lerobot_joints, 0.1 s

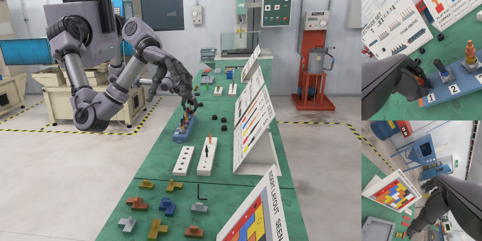R joints 25 32 122 -7 -104 -1, 483 -506 443, 2 -58 -82, 95 -23 19, 96, tips 15 -12 123, 26 105 124, 5 106 125, -16 106 122, -40 102 103. L joints -22 25 112 9 -53 22, 370 392 63, 0 0 -100, -99 -15 0, 24, tips 15 -28 124, 22 -68 125, 5 -66 125, -12 -43 56, -28 -40 51. Torso joints 613. Base. Camera 670 -1210 666, -20 90 -38, 98 19 -6
{"right_j1.pos": 25.1, "right_j2.pos": 32.1, "right_j3.pos": 122.0, "right_j4.pos": -6.7, "right_j5.pos": -103.8, "right_j6.pos": -1.5, "right_grip.pos": 100, "right_thumb_x.pos": 15.0, "right_thumb_y.pos": -12.0, "right_thumb_z.pos": 123.1, "right_index_x.pos": 25.9, "right_index_y.pos": 105.4, "right_index_z.pos": 124.4, "right_middle_x.pos": 5.0, "right_middle_y.pos": 106.2, "right_middle_z.pos": 125.3, "right_ring_x.pos": -16.1, "right_ring_y.pos": 106.2, "right_ring_z.pos": 121.7, "right_little_x.pos": -39.7, "right_little_y.pos": 102.0, "right_little_z.pos": 103.2, "left_j1.pos": -22.4, "left_j2.pos": 24.6, "left_j3.pos": 111.6, "left_j4.pos": 9.3, "left_j5.pos": -52.6, "left_j6.pos": 22.1, "left_grip.pos": 25, "left_thumb_x.pos": 14.8, "left_thumb_y.pos": -28.0, "left_thumb_z.pos": 123.9, "left_index_x.pos": 22.4, "left_index_y.pos": -67.9, "left_index_z.pos": 125.1, "left_middle_x.pos": 5.0, "left_middle_y.pos": -66.4, "left_middle_z.pos": 124.9, "left_ring_x.pos": -11.7, "left_ring_y.pos": -42.5, "left_ring_z.pos": 55.9, "left_little_x.pos": -27.8, "left_little_y.pos": -40.4, "left_little_z.pos": 51.2, "t1.pos": 613.1, "forward.pos": 0.0, "left.pos": 0.0, "turn_left.pos": 0.0}

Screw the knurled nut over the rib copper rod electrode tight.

{"right_j1.pos": 25.1, "right_j2.pos": 32.1, "right_j3.pos": 122.0, "right_j4.pos": -6.6, "right_j5.pos": -103.8, "right_j6.pos": -1.5, "right_grip.pos": 100, "right_thumb_x.pos": 15.0, "right_thumb_y.pos": -11.9, "right_thumb_z.pos": 123.1, "right_index_x.pos": 25.9, "right_index_y.pos": 105.4, "right_index_z.pos": 124.4, "right_middle_x.pos": 5.0, "right_middle_y.pos": 106.2, "right_middle_z.pos": 125.3, "right_ring_x.pos": -16.1, "right_ring_y.pos": 106.2, "right_ring_z.pos": 121.8, "right_little_x.pos": -39.7, "right_little_y.pos": 102.0, "right_little_z.pos": 103.2, "left_j1.pos": -23.1, "left_j2.pos": 29.0, "left_j3.pos": 111.6, "left_j4.pos": 19.2, "left_j5.pos": -49.7, "left_j6.pos": 11.8, "left_grip.pos": 10, "left_thumb_x.pos": 16.7, "left_thumb_y.pos": -51.9, "left_thumb_z.pos": 115.9, "left_index_x.pos": 21.4, "left_index_y.pos": -54.3, "left_index_z.pos": 121.4, "left_middle_x.pos": 5.0, "left_middle_y.pos": -55.5, "left_middle_z.pos": 120.8, "left_ring_x.pos": -11.6, "left_ring_y.pos": -42.6, "left_ring_z.pos": 55.8, "left_little_x.pos": -27.4, "left_little_y.pos": -39.7, "left_little_z.pos": 51.6, "t1.pos": 613.0, "forward.pos": 0.0, "left.pos": -0.2, "turn_left.pos": 0.0}
